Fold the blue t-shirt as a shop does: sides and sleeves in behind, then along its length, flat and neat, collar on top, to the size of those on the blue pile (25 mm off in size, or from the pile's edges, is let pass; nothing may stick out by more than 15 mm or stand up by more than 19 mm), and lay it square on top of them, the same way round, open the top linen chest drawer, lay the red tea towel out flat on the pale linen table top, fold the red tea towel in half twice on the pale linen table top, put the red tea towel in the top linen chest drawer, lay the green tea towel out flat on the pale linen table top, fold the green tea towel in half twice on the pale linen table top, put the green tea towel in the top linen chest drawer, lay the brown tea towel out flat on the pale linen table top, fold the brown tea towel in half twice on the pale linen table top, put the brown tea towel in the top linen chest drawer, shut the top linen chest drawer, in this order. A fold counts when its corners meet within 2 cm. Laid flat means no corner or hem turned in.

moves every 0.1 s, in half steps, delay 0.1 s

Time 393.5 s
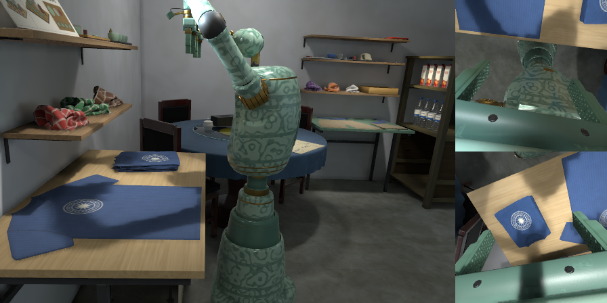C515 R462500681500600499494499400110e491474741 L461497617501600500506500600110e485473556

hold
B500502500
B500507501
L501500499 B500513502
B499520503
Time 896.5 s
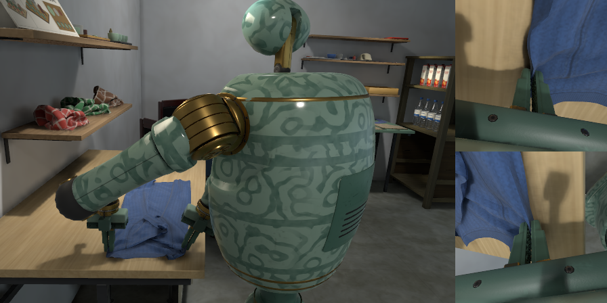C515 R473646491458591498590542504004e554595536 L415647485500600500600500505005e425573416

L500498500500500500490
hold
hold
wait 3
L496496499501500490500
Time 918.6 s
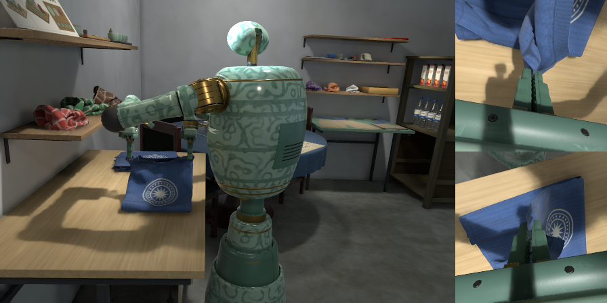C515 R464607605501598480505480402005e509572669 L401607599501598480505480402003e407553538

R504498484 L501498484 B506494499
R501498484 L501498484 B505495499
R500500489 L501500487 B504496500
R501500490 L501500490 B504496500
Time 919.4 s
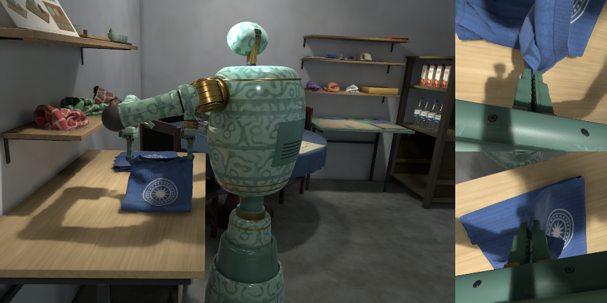C515 R464607606501598480505480402005e507572671 L401607599501598480505480402003e406553539

L501500499
hold
hold
R500500503 L500500503
R499510518496500499500 L500508517497500500500
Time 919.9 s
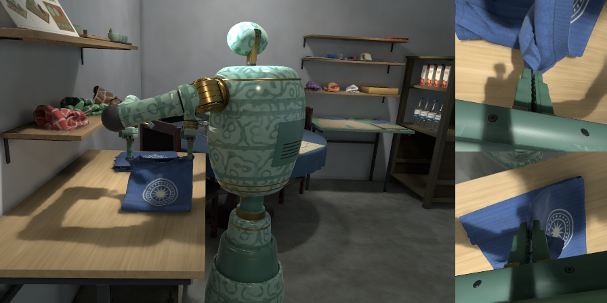C515 R464607606501598480505480402005e507572671 L401607599501598480505480402003e407553539

R497520535492500500500 L499518533494500500500
R495526543489500500500 L500524541493500502500
R495528543492500500500 L500526541493500502500
R497528538492502500500 L498526537494500500500
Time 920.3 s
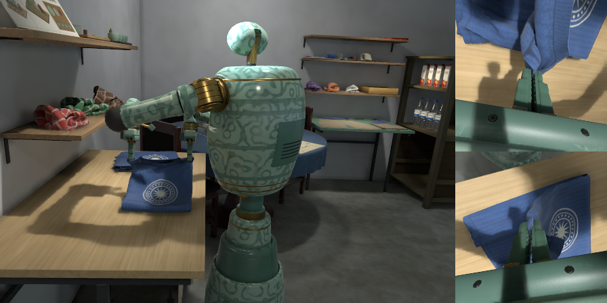C515 R463613614502596473505473404005e514577675 L401612607501597475505475403003e407556549

R497530538492502500500 L498528534494502500500
R497534538489500500500 L500534535494502500500
R497538538489500500500e537532499 L501536537493500502500
R497542535489500500500 L500540535493500502500
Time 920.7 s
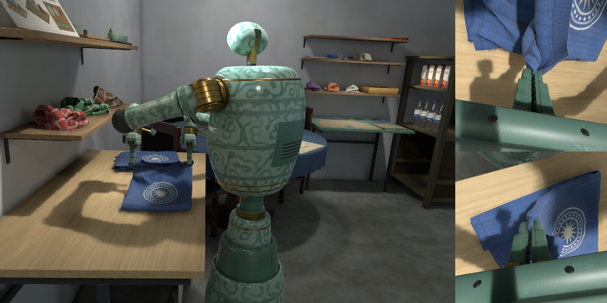C515 R462620622502594466505466406005e522583677 L401619615502595470505470405003e410559560

R498544534492500500500 L497540533493500502500
R498542531492500500500 L498540528494500500500
R498540526489500500500 L501538525494500500500
R498538523489500500500 L501536523494500500500
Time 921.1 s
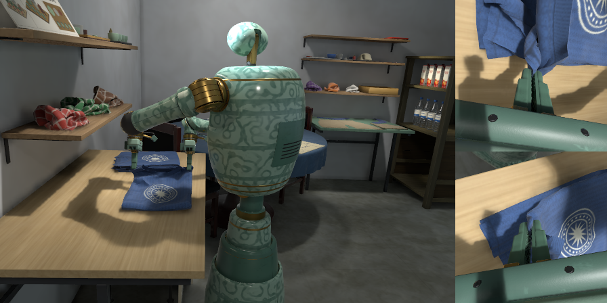C515 R461629628502591458505458409005e528587676 L400628621502594465505465407003e415564571

R501536520492502500500 L499534518496500502500
R499532518493502502500 L499530516
R500532517493500502500 L499530516499502501500
R500530514492500500500 L500528514496502502500
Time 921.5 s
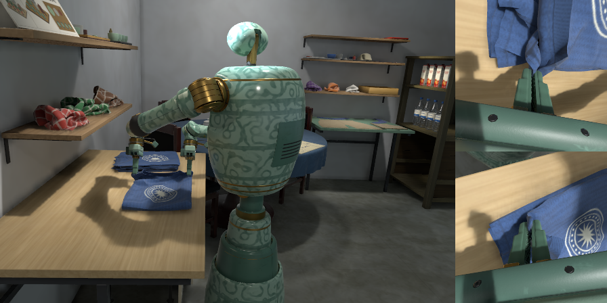C515 R461637632502588453505453412005e531590675 L400635625502593462504462408003e421566579

R499528513493500499500 L502528513496500502500
R499526510493500499500 L500526511497500500500
R500524506493500499500 L499522507497500500500
R502516504 L499512501
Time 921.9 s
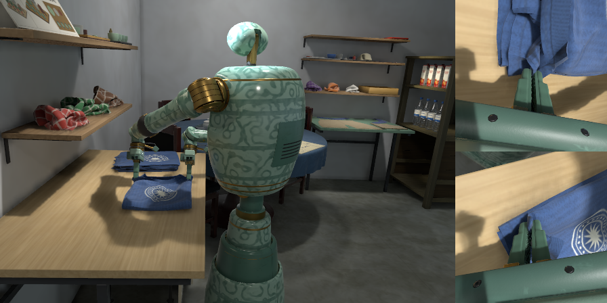C515 R461643635503585448504448415005e531591673 L400641627503591459504459409003e426567587

R501504501499500501500
hold
hold
hold
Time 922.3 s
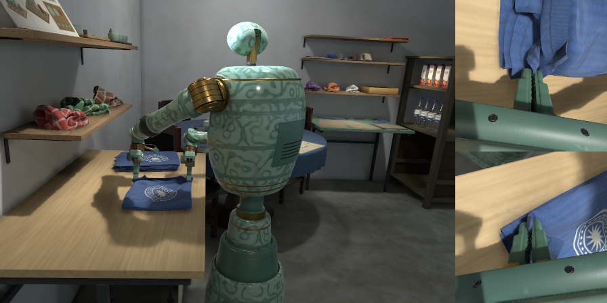C515 R461643635503585447505447415005e531591673 L400641627502591459505459409003e426567587

R500502500507500501510 L501502501503500500510
R500502500516500501514 L501502501507500501516
R500502500518500501500 L501502501510500501500
R499502501518500501500 L501504501511500500500
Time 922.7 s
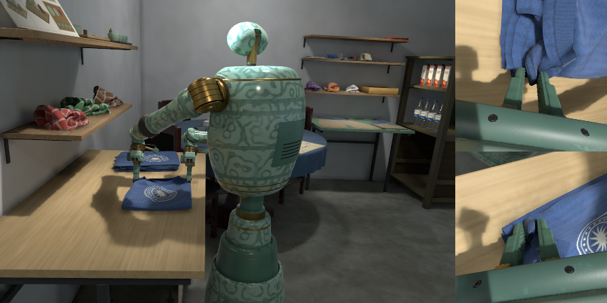C515 R461644635502589455505455411019e531591673 L400642627502593463505463407019e425568584

R497504506524500501500e494500494 L502506507516500501500
R497504511530502501503 L503506511521500501503
R498504514533500501500 L503506514524500501500
R496504516534500502500 L503506517527500501500
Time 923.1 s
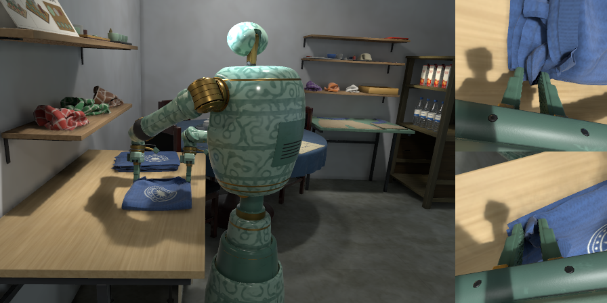C515 R461645637501596474505473404022e529591672 L400643630501597476505476403022e421570577

R496504518528500502500 L503506520521500501500
R498502520518500501500 L502504521517500500500
R496502521513500501500 L503502525513500501500
R498502523511500500500 L502500524510500501500
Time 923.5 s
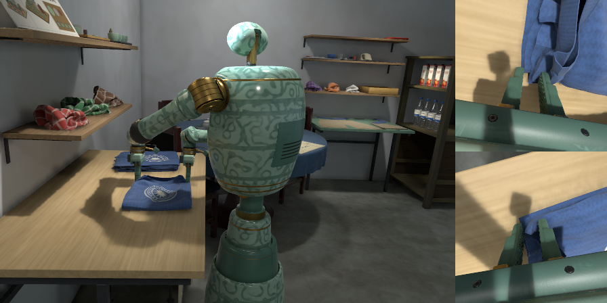C515 R460645642500599489505489401022e527589672 L401644634500599489505489401022e421572573

R498500523508500500500 L503500523508500500500
R496500524508500500500 L501500523508500500500
R498500523510500501500 L502500521510500501500
R499500518510500501503 L502498518510500501503
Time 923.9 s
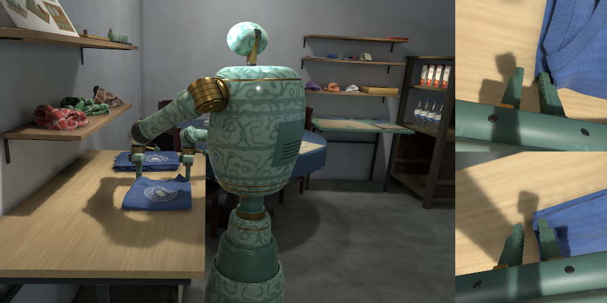C515 R459646647500600496505496400022e527588673 L401645639500600496505496400022e422572575

R499494513 L502494513507500501500
R499486510506500500503 L503488508506500500505
R500472506 L503476506
R501462501501500499503 L503466503500500500503
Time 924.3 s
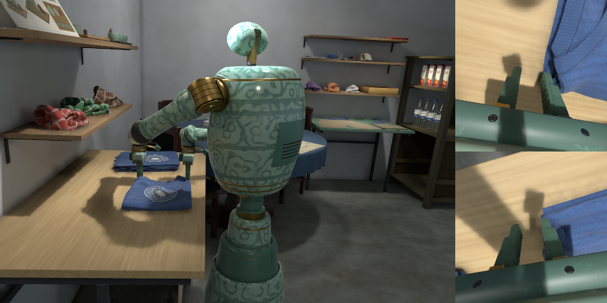C515 R459643649500600500505500400028e526587675 L402642641500600500505500400028e421571574

R501452499 L504456498500500500500
R503448494500500500500 L504450496
R504442487 L502446486
R507442479500500500505 L502444474500500500505
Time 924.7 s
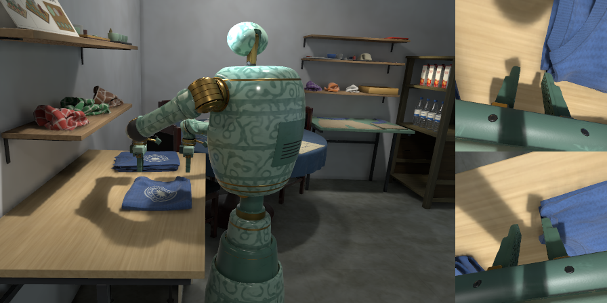C515 R459632648499600500505500400031e524583678 L402632640500600500505500400031e417568570

R508440469 L500440462
R509438459 L502438452
R511434447500500497500 L504434440
R513432440500500497504e459458500 L504430432499500499504
